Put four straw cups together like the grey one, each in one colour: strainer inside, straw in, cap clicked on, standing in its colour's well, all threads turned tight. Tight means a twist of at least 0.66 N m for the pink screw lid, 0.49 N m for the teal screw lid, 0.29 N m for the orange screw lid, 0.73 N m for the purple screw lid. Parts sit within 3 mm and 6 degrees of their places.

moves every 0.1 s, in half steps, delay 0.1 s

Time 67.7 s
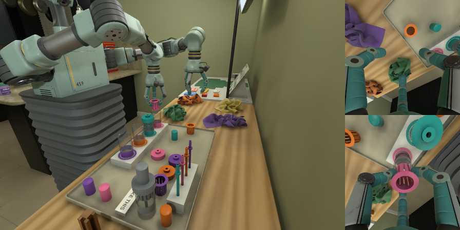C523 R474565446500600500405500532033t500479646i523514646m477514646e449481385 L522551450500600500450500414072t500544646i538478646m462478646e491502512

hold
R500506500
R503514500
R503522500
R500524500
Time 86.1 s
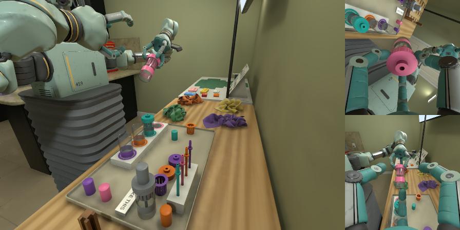C523 R458489382536500593580551469071t500457646i538522647m462522646e382524299 L475511437470556423562450439053t500534645i531483646m470483646e478513541

L498426466456500517500
L495426460456500517500
L491432453456500517500
L487438449456500517500
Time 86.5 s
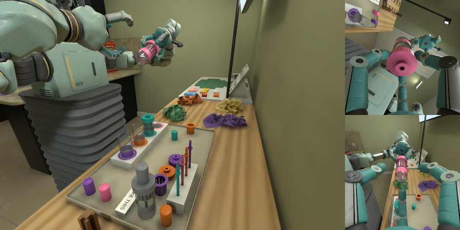C523 R458489382536500593580551469071t500457646i538522647m462522646e382524299 L475499431466533412567443452053t500534645i531483646m470483646e479517540

L483452442457500516500
R497498503 L482464443461500515500e518546461
R502498514 L481478451470500512500i472516487m526516488
R508498529 L484488463476500509500
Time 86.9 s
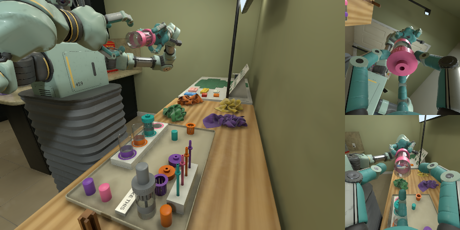C523 R458489382536500593580551469071t500457646i538522647m462522646e382524299 L473490421464509407572440466053t500534645i531483646m470483646e482524533

R514496550
R521496566
R525496573
R525498570
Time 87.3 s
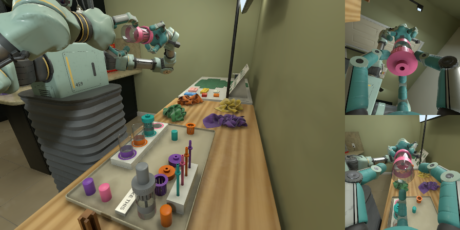C523 R461489391536500593580551469071t500457646i538522647m462522646e390523300 L472489418464500407574439471053t500534645i531483646m470483646e483529530

R518498557 L496498501
R512498541
hold
hold
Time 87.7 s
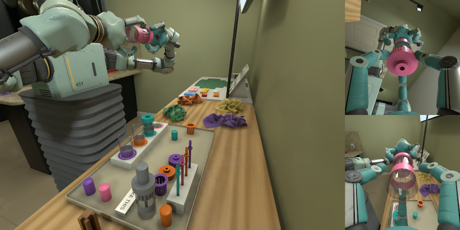C523 R464489399536500593580551469071t500457646i538522647m462522646e396521302 L472489418464500407574439471053t500534645i531483646m470483646e483528530

R497496503
hold
hold
hold
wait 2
